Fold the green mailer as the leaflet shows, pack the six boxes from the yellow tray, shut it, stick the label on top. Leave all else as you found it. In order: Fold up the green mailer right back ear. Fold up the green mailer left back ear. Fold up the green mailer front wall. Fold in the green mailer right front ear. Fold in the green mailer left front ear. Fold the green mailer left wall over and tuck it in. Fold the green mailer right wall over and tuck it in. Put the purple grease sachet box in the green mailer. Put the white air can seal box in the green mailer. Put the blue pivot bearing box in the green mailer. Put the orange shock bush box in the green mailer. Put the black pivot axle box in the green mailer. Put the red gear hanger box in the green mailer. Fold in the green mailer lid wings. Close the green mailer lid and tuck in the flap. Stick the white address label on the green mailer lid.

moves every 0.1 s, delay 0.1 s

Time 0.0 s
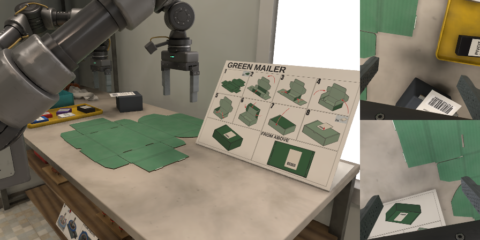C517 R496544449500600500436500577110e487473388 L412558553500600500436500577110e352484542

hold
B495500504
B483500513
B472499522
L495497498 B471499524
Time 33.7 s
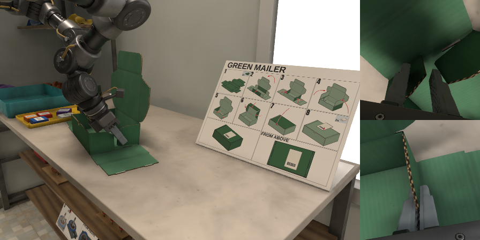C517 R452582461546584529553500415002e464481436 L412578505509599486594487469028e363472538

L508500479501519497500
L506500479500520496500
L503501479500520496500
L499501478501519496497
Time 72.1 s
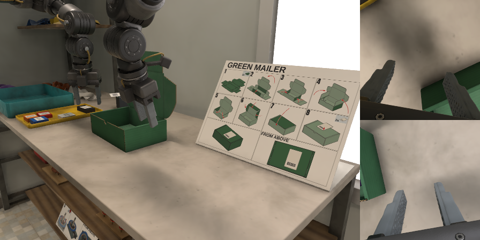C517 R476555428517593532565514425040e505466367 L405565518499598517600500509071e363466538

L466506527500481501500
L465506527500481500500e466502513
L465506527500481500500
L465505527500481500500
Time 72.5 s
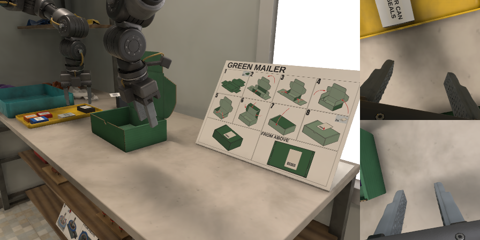C517 R476555428517593532565514425040e505466367 L391567529494598516594500535071e349467544

L466506526500481500504
L465506527500480500500
L467506525500481500500
L479503516500488500500
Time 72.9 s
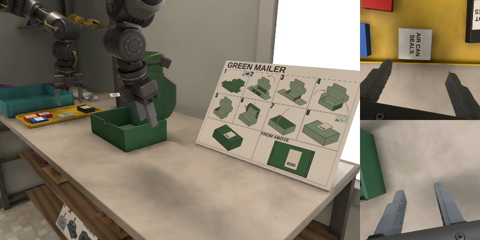C517 R476555428517593532565514425040e505466367 L378570540490599513580500559075e335469547

L492501506
hold
hold
hold
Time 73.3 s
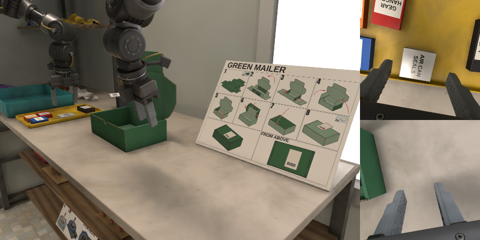C517 R476555428517593532565514425040e505466367 L374570543489599513576500565075e333469547

hold
hold
L499517499501498500500e507508499
L499533497501496500500
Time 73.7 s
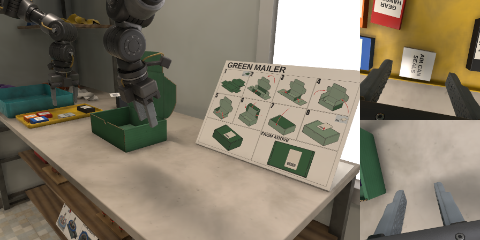C517 R476555428517593532565514425040e505466367 L374572543489598513575500566075e334470547

L500539497
L500533499
L500519500
L499507500
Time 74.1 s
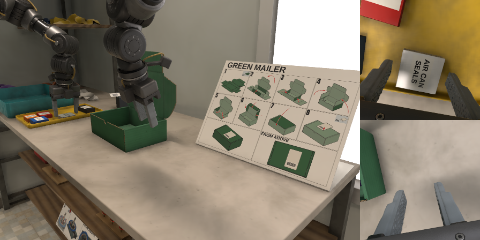C517 R476555428517593532565514425040e505466367 L374585542488598513574500568075e337479546

L500500499
L500499499500500500495
hold
L500500500500500500495
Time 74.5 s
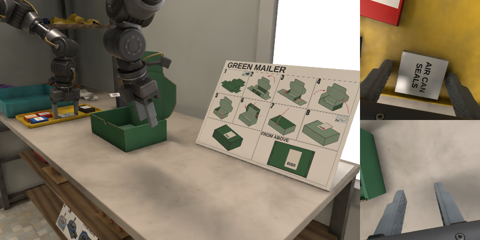C517 R476555428517593532565514425040e505466367 L374585542488598513574500568070e337479546

L500500500500500500495
L500500500500500500495
L500500500500500500495
L500500500500500500495
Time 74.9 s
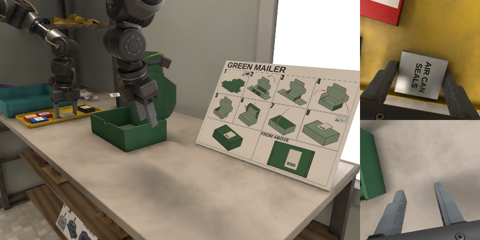C517 R476555428517593532565514425040e505466367 L374585542488598513574500568060e337479546

L500500500500500500495
L500500500500499500495
hold
L500500500500500500495
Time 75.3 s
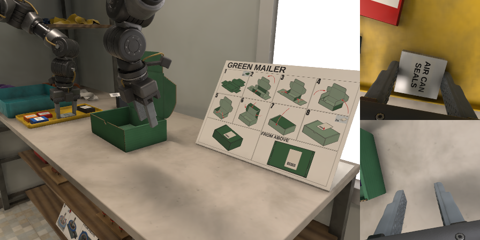C517 R476555428517593532565514425040e505466367 L374585542488598513573500568057e337479546

hold
hold
L500478499
L502458498500501500500
L509456494500506500500
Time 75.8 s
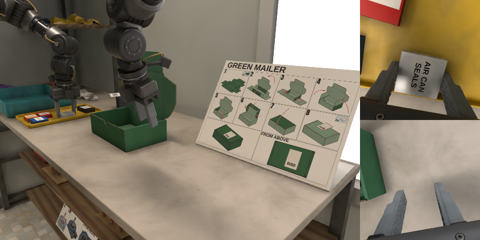C517 R476555428517593532565514425040e505466367 L374578542489598513574499567056e335474547

L517469487500512501500e514478498
L524482483500516501500e524484496
L528490481500519501500
L529493480500520500500
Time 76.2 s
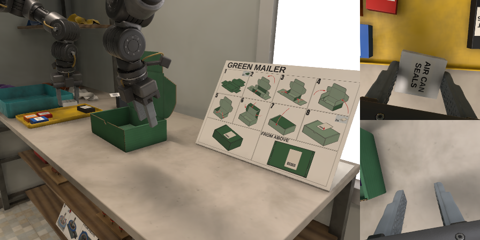C517 R476555428517593532565514425040e505466367 L384568535491598516588500548056e343467545

L529494480500520500500
L529493480500520499500
L529494479500520500500
L529494479500519500500
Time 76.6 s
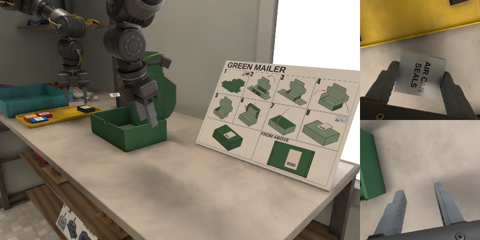C517 R476555428517593532565514425040e505466367 L394566528496598517597500525056e354466542

L530494479500519500500
L529494479499520500500e526493488
L529493479499520500500
L528493479500520500500
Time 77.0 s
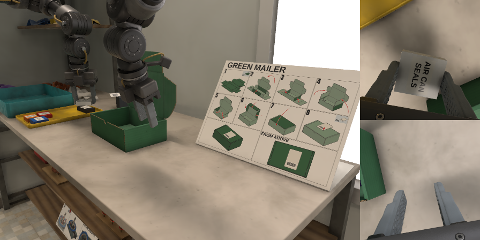C517 R476555428517593532565514425040e505466367 L407563518501598517600500494056e365464537

L529493479500520499500
L530494479500520499500
L530494479500519500500
L529494479500519500500
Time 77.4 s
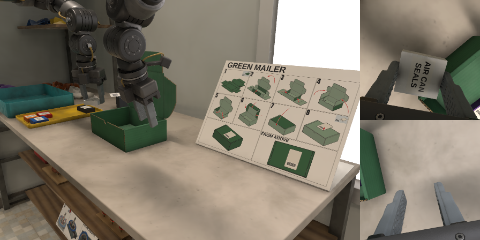C517 R476555428517593532565514425040e505466367 L419561509506598517594500467056e374463532

L528494479500520500500
L529494479500520499500e521492483
L529494478500520499500e521492482
L528494479500519500500e519494483
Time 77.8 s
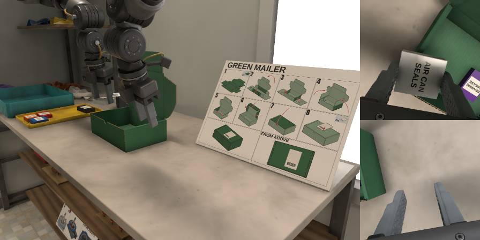C517 R476555428517593532565514425040e505466367 L430559502510598515583500445056e382460525

L528495479500519500500e518499484
L525502481500518500500e517503485
L521512484500516500500
L513529490500510499500
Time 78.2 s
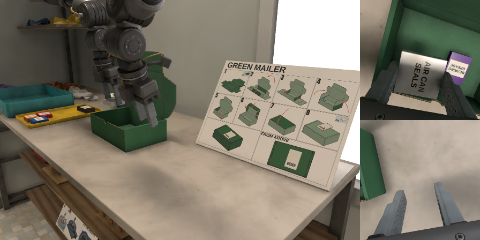C517 R476555428517593532565514425040e505466367 L441561493513598512565500424056e390461518

L507543495
L502550499
L500549501
L498540501
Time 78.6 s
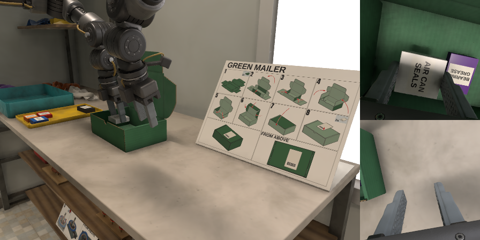C517 R476555428517593532565514425040e505466367 L442580493514598511564500423056e392475516

L499528500500500500515
L500515500500500500511
hold
L500500500
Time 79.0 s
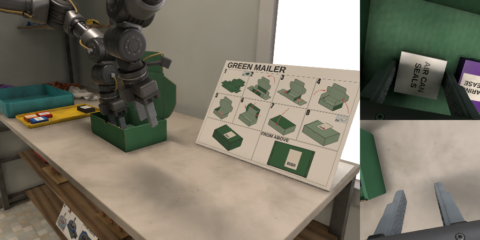C517 R476555428517593532565514425040e505466367 L442586493514598511564500423067e392481515

hold
hold
hold
L500478500e501479502
L500455500e498464506
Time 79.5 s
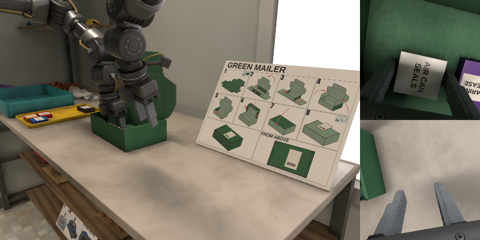C517 R476555428517593532565514425040e505466367 L442581493514598511564500423067e393479515

Re500499500 L500442500e496456506
L497445500500499501500
L490455503500495501500
L482468507500491500500
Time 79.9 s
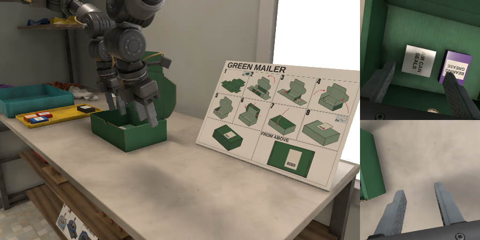C517 R476555428517593532565514425040e505466367 L440562493513598512566500425067e390463518

L473484511500486500500
L467497514500482500500
L463504515500480501500
L462506514500480500500
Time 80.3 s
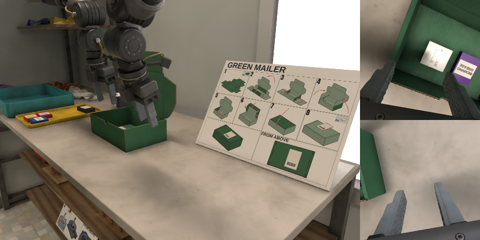C517 R476555428517593532565514425040e505466367 L426559499510598515584500445067e383461525

L462506514500481500500e480503516
L461507514500481500503e479501515
L461506514500480501500
L461506514499480501500
